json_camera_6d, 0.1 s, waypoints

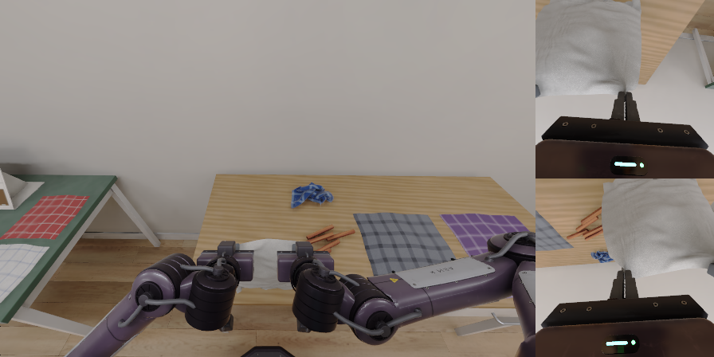R 75 180 512, 0 0 100, -100 0 0, 2. L -85 180 513, 0 0 100, -100 0 0, 2. Base. Head 0 45. Camera 1634, 0 -71 -71
{"right": {"position": [0.075, 0.180, 0.512], "rotation": [-0.002, 1.000, 0.003, -1.000, -0.002, -0.002], "gripper": 0.002}, "left": {"position": [-0.085, 0.180, 0.513], "rotation": [0.000, 1.000, 0.002, -1.000, 0.000, -0.002], "gripper": 0.002}, "base": [0.000, 0.000, 0.000], "head": [-0.001, 0.786]}

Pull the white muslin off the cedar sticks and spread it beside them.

{"right": {"position": [0.078, 0.180, 0.512], "rotation": [-0.005, 1.000, 0.001, -1.000, -0.005, -0.004], "gripper": 0.004}, "left": {"position": [-0.084, 0.178, 0.515], "rotation": [-0.007, 1.000, 0.003, -1.000, -0.007, 0.000], "gripper": 0.003}, "base": [-0.002, 0.002, 0.000], "head": [-0.001, 0.786]}
